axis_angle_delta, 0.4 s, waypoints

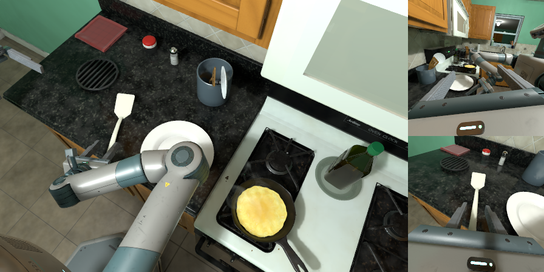R 486 126 58, 75 33 -57, 41 -91 0, 55. L 452 301 337, 7 -100 -7, -96 -8 25, 128. Camera 296 -373 930, 41 23 -88, 51 -86 2

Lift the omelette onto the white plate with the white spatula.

right position: 2.6 1.1 -3.9
left position: 0.0 0.0 0.0; rotation: 0.80 0.56 -0.23 0.1
